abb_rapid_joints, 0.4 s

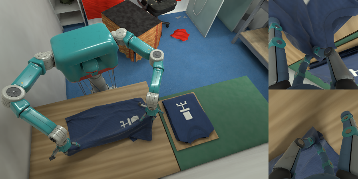R joints 102 55 -114 79 -80 63 42, 582 -342 136, 17 -20 -97, -99 0 -17, 0, tips 0 -3 123, 75 0 122, 0 10 123, -76 0 121. L joints 82 45 -76 69 -95 76 -144, 615 237 128, 19 -2 -98, -98 9 -19, 1, tips 0 6 123, 85 0 118, 0 -8 124, -85 0 118. Torso joints 414. Base. Camera 890 -30 1132, -45 22 -86, 43 90 0
T_ROB_R: MoveAbsJ [102.1,54.9,-113.8,79.4,-80.4,63.4,41.8], vmax, fine, tool0;
T_ROB_R: g_MoveTo 0.0;
T_ROB_R: Set_thumb [0.0,-3.2,123.1];
T_ROB_R: Set_index [74.9,0.0,122.2];
T_ROB_R: Set_middle [0.0,10.2,123.3];
T_ROB_R: Set_ring [-75.8,0.0,121.5];
T_ROB_L: MoveAbsJ [82.4,45.1,-75.8,68.7,-94.6,76.0,-144.5], vmax, fine, tool0;
T_ROB_L: g_MoveTo 0.7;
T_ROB_L: Set_thumb [0.0,6.1,122.8];
T_ROB_L: Set_index [84.6,0.0,117.8];
T_ROB_L: Set_middle [0.0,-8.0,123.6];
T_ROB_L: Set_ring [-84.6,0.0,117.8];
Set_torso [413.8];
Set_base [0.0,0.0,0.0];

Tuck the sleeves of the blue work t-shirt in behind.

T_ROB_R: MoveAbsJ [104.7,57.4,-114.1,83.2,-82.8,62.7,46.2], vmax, fine, tool0;
T_ROB_R: Set_thumb [0.0,26.9,95.0];
T_ROB_R: Set_index [74.8,0.0,122.3];
T_ROB_R: Set_middle [0.0,-31.8,80.3];
T_ROB_R: Set_ring [-75.5,0.0,121.6];
T_ROB_L: MoveAbsJ [83.4,49.4,-75.0,74.4,-95.6,75.8,-140.7], vmax, fine, tool0;
T_ROB_L: g_MoveTo 0.0;
T_ROB_L: Set_thumb [0.0,-24.7,95.8];
T_ROB_L: Set_index [84.8,0.0,117.9];
T_ROB_L: Set_middle [0.0,32.3,80.2];
T_ROB_L: Set_ring [-85.1,0.0,117.4];
Set_base [-0.1,0.0,0.0];
